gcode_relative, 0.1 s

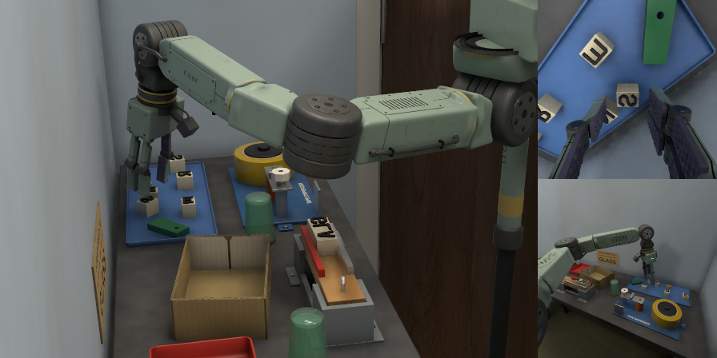R 753 -204 75, 13 -16 -98, 78 63 0, 46. Base. Camera 881 1225 649, -21 -90 -38, -97 24 -4

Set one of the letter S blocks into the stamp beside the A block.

G91 G1 X-0.1 Y-0.1 Z-3.1
